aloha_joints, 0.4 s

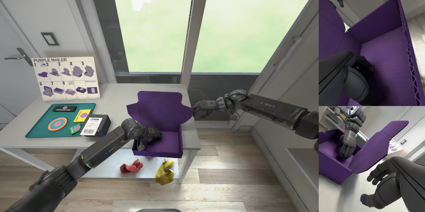R joints 78 55 -98 80 -32 48 94, 544 -204 928, 7 33 -94, 20 92 34, 28, tips 13 18 104, 18 58 105, 3 60 105, -10 58 102, -23 59 92. L joints 29 27 -50 102 -133 64 169, 458 27 814, 0 1 -100, -48 88 1, 45, tips 12 -11 104, 17 -68 104, 4 -69 104, -11 -71 102, -23 -72 92. Torso joints 742. Base. Head 0 45. Camera 132 -2 1415, 71 0 -71, 0 -100 0
[0.510, 0.480, -0.878, 1.787, -2.328, 1.109, 2.942, 0.55, 0.012, -0.011, 0.104, 0.017, -0.068, 0.104, 0.004, -0.069, 0.104, -0.011, -0.071, 0.102, -0.023, -0.072, 0.092, 1.369, 0.963, -1.719, 1.394, -0.554, 0.843, 1.640, 0.34, 0.013, 0.018, 0.104, 0.018, 0.058, 0.105, 0.003, 0.060, 0.105, -0.010, 0.058, 0.102, -0.023, 0.059, 0.092, 0.742, 0.000, 0.000, 0.000, -0.001, 0.785]

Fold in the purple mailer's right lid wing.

[0.506, 0.474, -0.887, 1.765, -2.335, 1.106, 2.937, 0.58, 0.012, -0.010, 0.104, 0.017, -0.069, 0.105, 0.003, -0.070, 0.105, -0.011, -0.071, 0.102, -0.023, -0.072, 0.092, 1.382, 0.881, -1.739, 1.442, -0.592, 0.734, 1.717, 0.19, 0.013, 0.024, 0.104, 0.018, 0.050, 0.105, 0.003, 0.052, 0.105, -0.010, 0.050, 0.102, -0.023, 0.051, 0.092, 0.741, 0.000, 0.000, 0.000, -0.001, 0.784]
